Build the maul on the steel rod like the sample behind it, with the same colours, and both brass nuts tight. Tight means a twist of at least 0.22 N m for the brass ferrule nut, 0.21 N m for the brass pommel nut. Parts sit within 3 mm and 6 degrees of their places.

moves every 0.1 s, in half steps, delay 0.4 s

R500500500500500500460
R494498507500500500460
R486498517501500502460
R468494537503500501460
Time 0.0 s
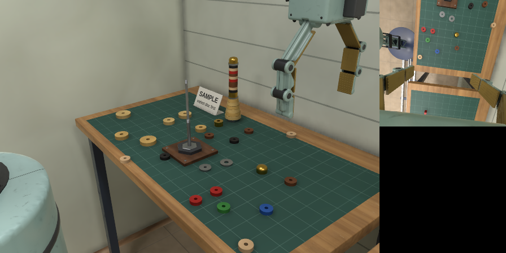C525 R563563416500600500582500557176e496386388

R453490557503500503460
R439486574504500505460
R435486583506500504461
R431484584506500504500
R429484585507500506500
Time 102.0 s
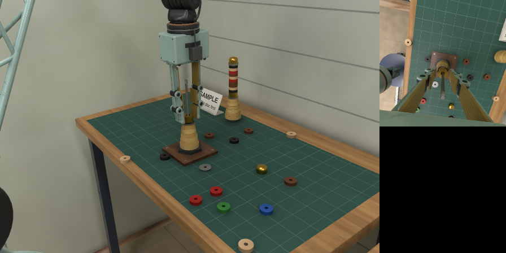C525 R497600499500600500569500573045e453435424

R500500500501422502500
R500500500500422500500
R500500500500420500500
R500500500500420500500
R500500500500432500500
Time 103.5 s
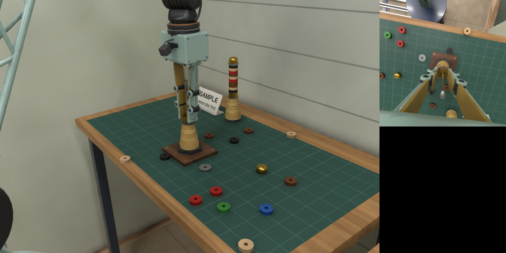C525 R497600499500600500439500579031e453435424

R500500500500542500500
R500500500500568500500
R500500500500578500500
R500500500500580500500
R500500500500580500500
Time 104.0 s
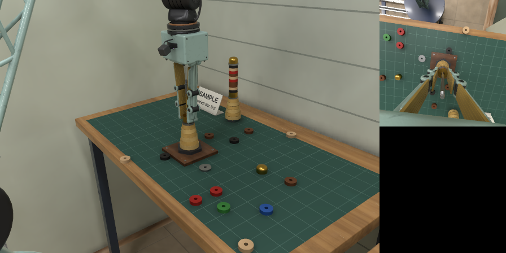C525 R497600499500600499451500587031e453435424

R500500500500580500500
R500500500500580500500
R500500500500580500500
R500500500499580498500
R500500500499580498500
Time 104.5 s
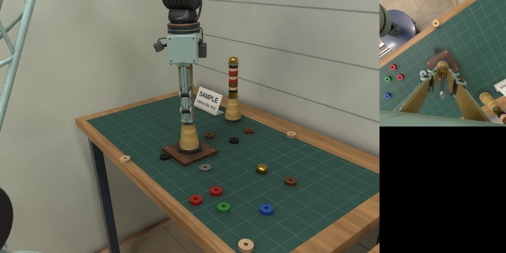C525 R497600499500600500525500597031e454435424

R500500500500580500500
R500500500500578500500
R500500500500578500500
R499500498499580498500
R500500500500580500500
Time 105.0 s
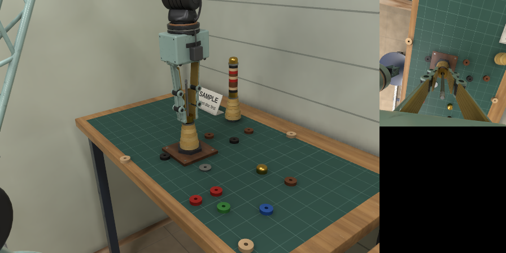C525 R497600499500600500586500552031e454435424

R500500500500580500500
R500500500498580501500
R499500498500580500500
R499500498500580500500
R500500500498580501500
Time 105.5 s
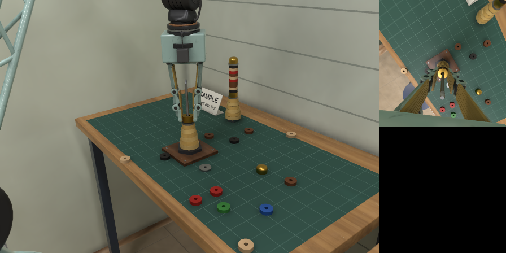C525 R497600499500600500595500470031e454435424

R500502500498578501500
R500500500498580501500
R499500498500580500500
R500500500500580500500
R498500501500580500500
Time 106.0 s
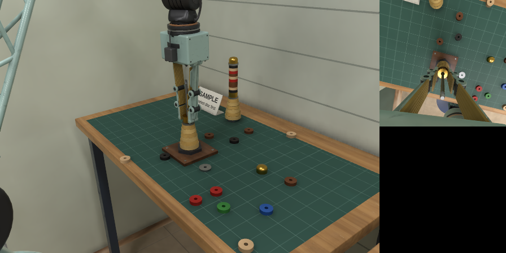C525 R497600499500600500555500416031e454435424

R500500500498580501500
R500500500500578500500
R499500498500578500500
R500500500498580501500
R500500500498580501500
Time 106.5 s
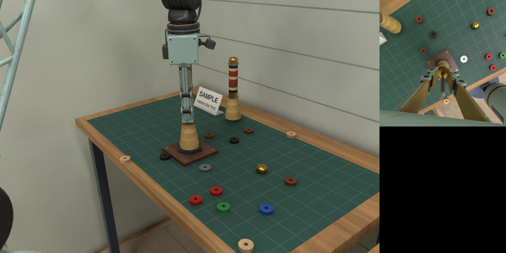C525 R497600499500600500473500404031e453435424

R498500501500580500500
R498500501500580500500
R500500500500580500500
R500500500501580502500
R500500500501580502500
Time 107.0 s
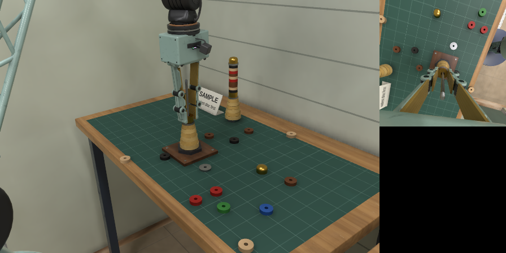C525 R497600499501600500414501450031e453435424

R500500500500560500500
R500500500500528500500
hold
hold
R500500500500500500500
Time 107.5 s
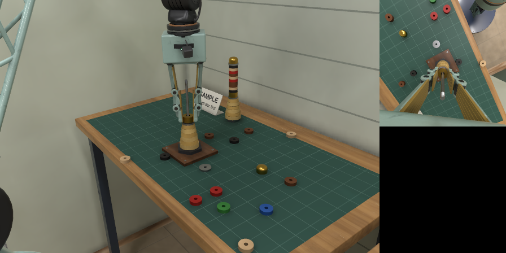C525 R497600499501600500401501513031e453435424

R500500500500500500514
hold
hold
hold
hold
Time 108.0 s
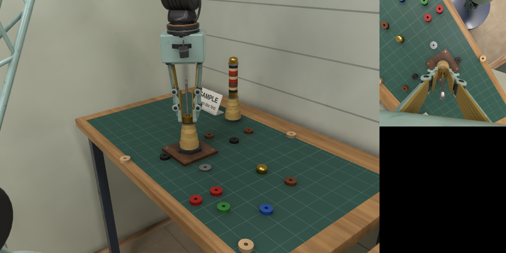C525 R497600499500600500401500513031e453435424

hold
R500500500500482500500
R500500500500450500500
R498500501500426500500
R498500501500420500500
R500500500500420500500
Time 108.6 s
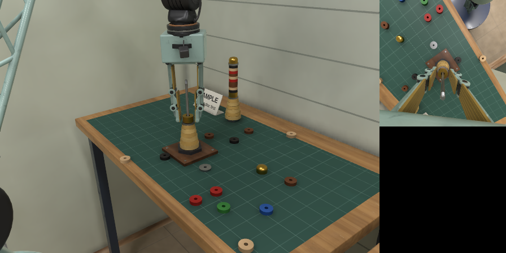C525 R497600499500600500401500512045e453435424

R502500499500420500500
R500500500500420500500
R500500500500420500500
R500500500500420500500
R500500500498422501500
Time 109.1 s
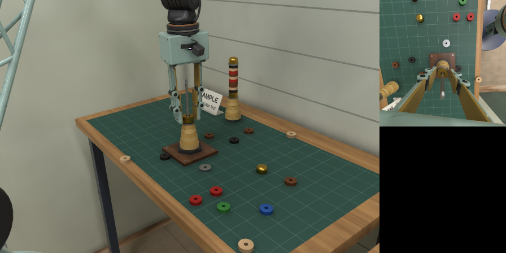C525 R497600499500600500417500445045e453435424

R500500500498422501500
R500500500500420500500
R500500500502420499500
R500500500500420500500
R500500500500420500500
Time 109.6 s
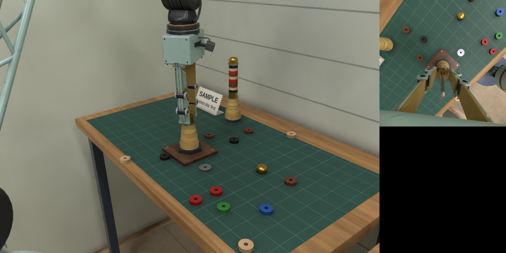C525 R497600499500600499486499401045e454435424

R500500500500420500500
R500500500500422500500
R500500500500422500500
R500500500500420500500
R500500500500420500500
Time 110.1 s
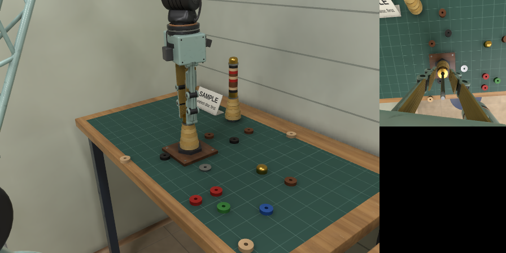C525 R497600499500600500553500415045e453435424

R500500500500422500500
R500500500500422500500
R500500500500420500500
R500500500500420500500
R500498500500422500500
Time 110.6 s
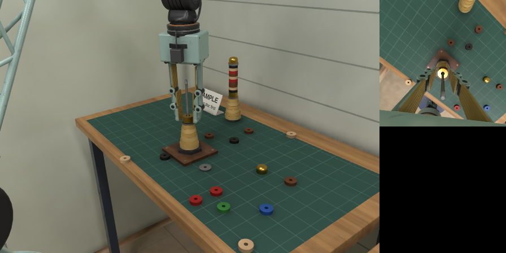C525 R497600499500600500597500476045e453435424

R500500500500422500500
R500500500500420500500
R500500500500420500500
R500500500500420500500
R500500500500420500500
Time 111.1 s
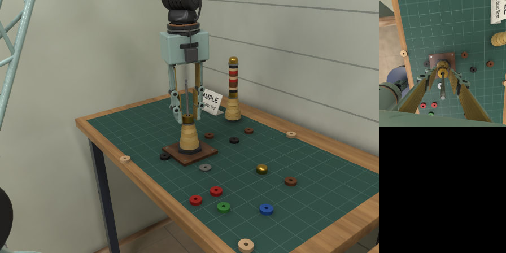C525 R497600499500600500587500550045e453435424

R500500500500420500500
R500500500500420500500
R500500500500422500500
R500500500500422500500
R500500500500420500500
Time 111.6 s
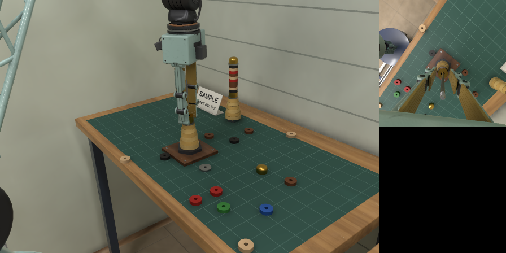C525 R497600499500600500527500596045e453435424

R500500500500422500500
R500500500500448500500
hold
R500500500500498500500
R500500500500500500475
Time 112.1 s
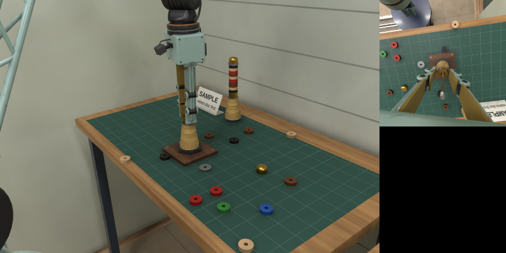C525 R497600499500600500446500584045e453435424

hold
hold
hold
hold
hold
R500500500500504500500
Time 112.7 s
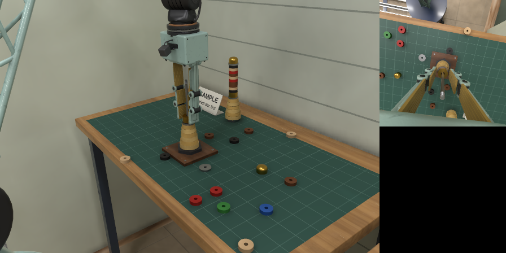C525 R497600499500600500439500579041e453435424

R500500500500528500500
R500502500500560500500
R500502500500576500500
R500502500500580500500
R500502500500580500500
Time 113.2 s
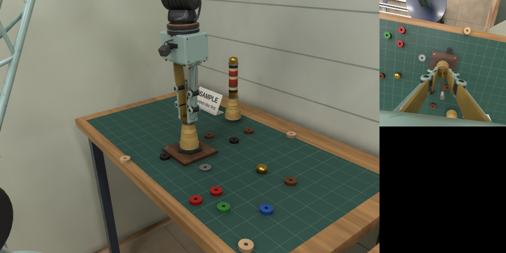C525 R497600499500600500442500582031e453435424

R500502500500580500500
R500502500500580500500
R500502500500580500500
R500502500500580500500
R500502500500580500500
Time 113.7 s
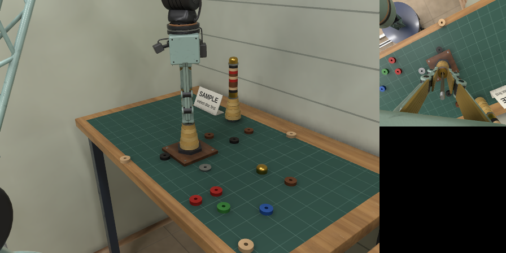C525 R497600499500600500511500599031e454435424

R500502500500580500500
R500502500500580500500
R500502500500580500500
R499502498500578500500
R499502498500578500500
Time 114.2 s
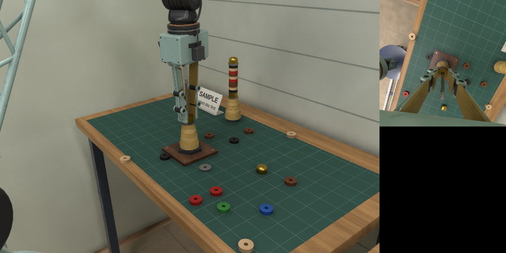C525 R497600499500600500578500563031e454435424

R500502500500580500500
R500502500498580501500
R500502500500580500500
R499502498500580500500
R499502498500578500500
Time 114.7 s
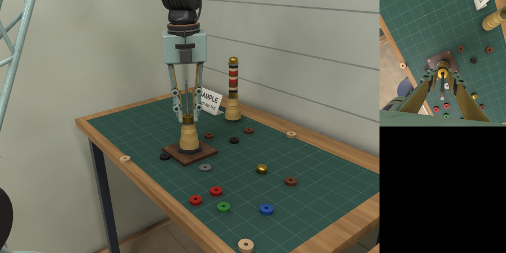C525 R497600499500600500600500491031e454435424

R500502500498578501500
R500502500498580501500
R499502498500580500500
R499502498500580500500
R498502501498580501500
